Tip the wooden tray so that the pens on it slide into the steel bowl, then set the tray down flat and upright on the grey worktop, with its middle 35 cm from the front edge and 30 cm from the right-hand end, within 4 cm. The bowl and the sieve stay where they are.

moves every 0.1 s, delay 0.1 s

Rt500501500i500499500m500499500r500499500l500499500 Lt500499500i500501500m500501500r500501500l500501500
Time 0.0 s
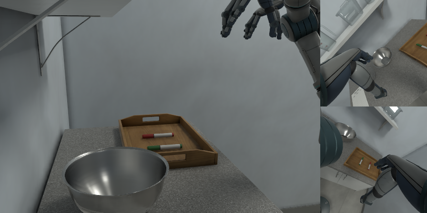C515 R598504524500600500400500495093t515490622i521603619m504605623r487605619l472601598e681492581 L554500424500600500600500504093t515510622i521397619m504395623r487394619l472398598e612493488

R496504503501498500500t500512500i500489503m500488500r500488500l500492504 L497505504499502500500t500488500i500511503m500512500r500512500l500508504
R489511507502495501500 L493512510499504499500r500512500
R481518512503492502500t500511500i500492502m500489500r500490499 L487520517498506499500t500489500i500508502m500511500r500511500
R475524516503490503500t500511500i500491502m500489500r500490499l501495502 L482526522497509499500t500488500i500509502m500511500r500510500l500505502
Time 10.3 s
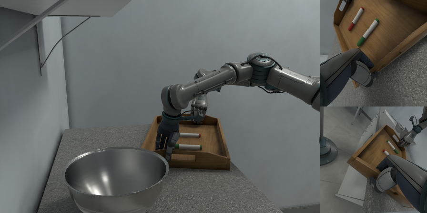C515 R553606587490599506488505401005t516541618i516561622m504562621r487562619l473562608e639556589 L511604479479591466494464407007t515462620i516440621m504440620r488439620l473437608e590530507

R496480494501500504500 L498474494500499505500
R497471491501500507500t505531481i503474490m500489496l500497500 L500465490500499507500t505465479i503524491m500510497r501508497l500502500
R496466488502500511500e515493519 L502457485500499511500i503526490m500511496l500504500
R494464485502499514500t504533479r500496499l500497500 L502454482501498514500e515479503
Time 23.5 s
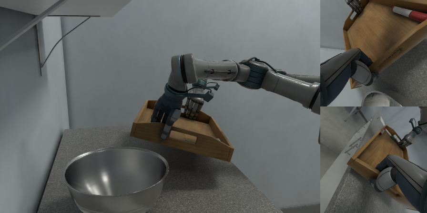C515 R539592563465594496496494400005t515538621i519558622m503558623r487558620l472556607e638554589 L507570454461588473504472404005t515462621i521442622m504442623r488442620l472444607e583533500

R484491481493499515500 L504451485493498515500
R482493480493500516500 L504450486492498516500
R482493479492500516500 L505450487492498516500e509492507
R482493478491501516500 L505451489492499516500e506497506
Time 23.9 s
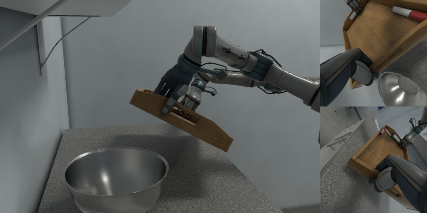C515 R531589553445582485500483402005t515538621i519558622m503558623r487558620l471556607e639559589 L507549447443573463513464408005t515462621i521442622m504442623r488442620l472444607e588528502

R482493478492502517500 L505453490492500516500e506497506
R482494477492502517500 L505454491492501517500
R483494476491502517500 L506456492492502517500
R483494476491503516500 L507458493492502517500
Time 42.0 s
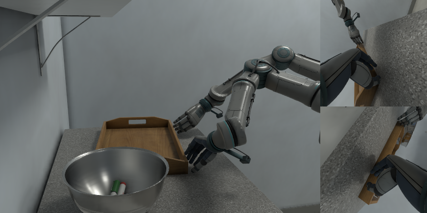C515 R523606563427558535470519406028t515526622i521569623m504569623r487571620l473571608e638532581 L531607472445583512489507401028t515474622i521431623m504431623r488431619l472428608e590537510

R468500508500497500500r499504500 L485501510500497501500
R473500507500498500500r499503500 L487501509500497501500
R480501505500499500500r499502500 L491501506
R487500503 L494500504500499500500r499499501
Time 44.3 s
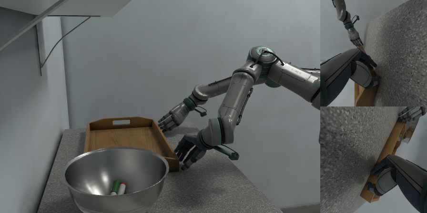C515 R510606566426559532474519405028t515526622i521569623m504569623r488570619l473571608e632547573 L525608476444582510493507400028t515474622i521431623m504431623r488431620l472428608e591519500

Le502470467
L499500499e503472464
R504499500t500488500i500512500m500512500r500512500l500512498 L504498500t500511500i500488500m500488500r500492500l501491499e506478472
R512495502t500479500i500521499m500519500r500517501l500518496 L512495502t500521500i500479500m500482500r500480500l500485497e510483489
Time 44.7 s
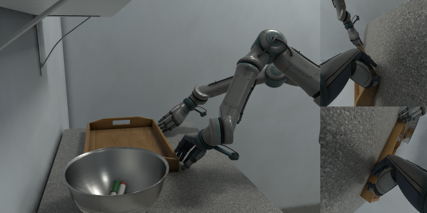C515 R510606566426559532474519405029t515526622i521569623m504570623r488570619l473571608e632546574 L525608476444582510493507400029t515474622i521431623m504431623r488430619l472428608e592508486

R521489505m500518500r500517500 L521490505m500482500l501487497
R527482507r500511500l500510497 L527483506m500489499r500486500l500491498
R530475507 L530475506r500495500l499494498
R531468506 L531468506
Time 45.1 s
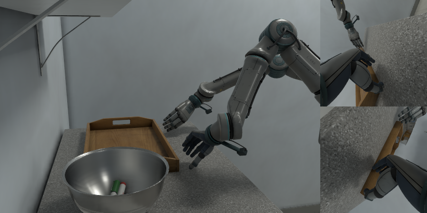C515 R521599568426558533474519405069t515505622i521589622m504589623r488590620l473590604e640531583 L536600479444582510493507400069t515495622i521411623m503411623r488409620l473412604e602500488

R529465505m500501500 L529465505
R526464504 L526463505
R522465504l500499501 L522465504
R517470504e519475498 L517470503
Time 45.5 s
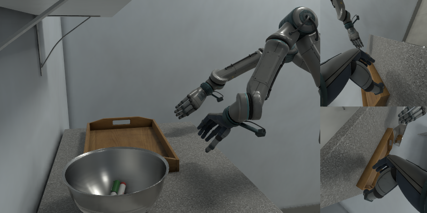C515 R532585570425558532474519405070t515505622i521590622m504590623r488590620l473591603e651516588 L547586481444582510493507400070t515495622i521410623m503410623r488409620l472409604e620492493

R512477503l499500500e514481497 L511477503
R508483502e511487498 L508483502e523492496
R504490501e506493499 L504489501e516492490
R502495500e502497499 L502495500e508496494
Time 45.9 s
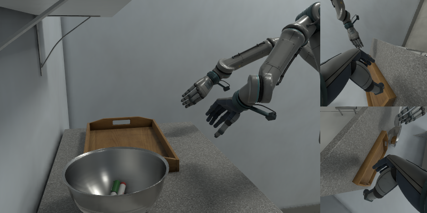C515 R537576571426559532474519405070t515505622i521590622m504590623r488590620l472591604e656510587 L552577481444582510493507400070t515495622i521410623m503410623r488409620l472409604e630489492

Re500499499 Le501499499
hold
hold
hold
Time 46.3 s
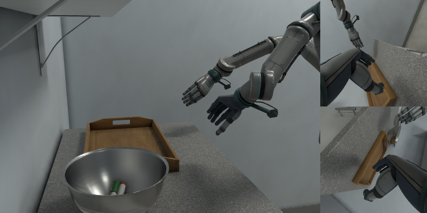C515 R537575571426559532474519405070t515505622i521590622m504590623r488590620l472591604e657509587 L552576482444583510493507400070t515495622i521410623m503410623r488409620l472409604e631489492

hold
hold
hold
hold
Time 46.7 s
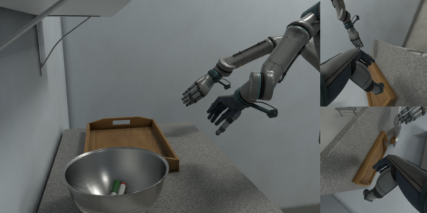C515 R537575571426559532474519405070t515505622i521590622m504590623r488590620l472591604e657509587 L552576481444583510493507400070t515495622i521410623m503410623r488409620l472409604e631489492

hold
hold
hold
hold
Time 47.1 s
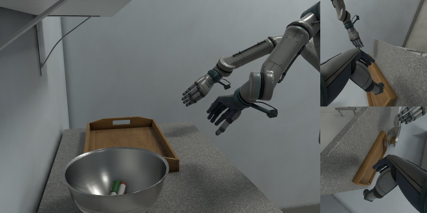C515 R537575571426559532474519405070t515505622i521590622m504590623r488590620l472591604e657509587 L552576482444583510493507400070t515495622i521410623m503410623r488409620l472409604e631489492

done
